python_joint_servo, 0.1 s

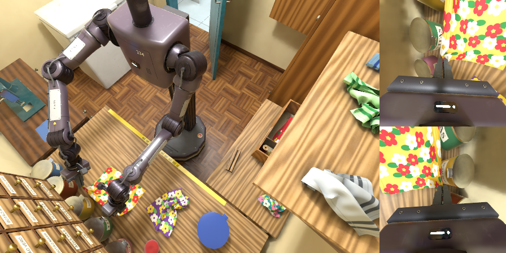R joints 79 14 -101 58 -39 -15 36, 712 -26 978, 54 21 -82, 84 0 55, 2. L joints 29 -1 2 72 -6 -67 -87, 709 207 978, 55 -6 -84, -84 0 -55, 2. Torso joints 860. Base. Camera 475 512 1879, -32 -26 -91, -56 83 -4
right.servo_j([1.378, 0.243, -1.767, 1.007, -0.684, -0.261, 0.629])
right.gripper.move(0.002)
left.servo_j([0.502, -0.024, 0.034, 1.259, -0.102, -1.176, -1.510])
left.gripper.move(0.002)
torso.move(0.860)
base.move(0.000, 0.000, 0.000)

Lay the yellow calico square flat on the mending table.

right.servo_j([1.348, 0.220, -1.778, 0.968, -0.666, -0.265, 0.618])
right.gripper.move(0.005)
left.servo_j([0.483, -0.019, 0.034, 1.236, -0.087, -1.135, -1.523])
left.gripper.move(0.003)
